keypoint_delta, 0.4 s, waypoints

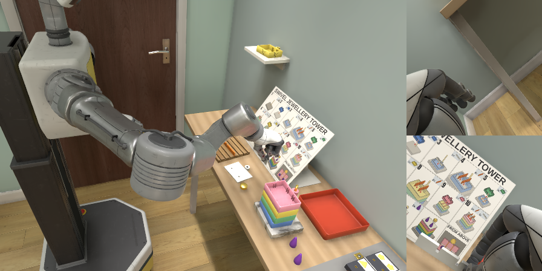R 251 579 700, 13 99 5, 94 -14 32, 0, tips 18 44 133, 18 57 135, 7 49 68, -11 46 60. L -349 881 1205, 11 99 9, -95 13 -28, 104, tips 9 10 133, 25 -112 135, 7 -113 135, -11 -113 131. Base. Camera 1550, 4 58 81, 100 -6 0

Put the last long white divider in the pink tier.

R527501405499499500499499500t506540476i509461474m500500500r500499501 L500500501 B500500500
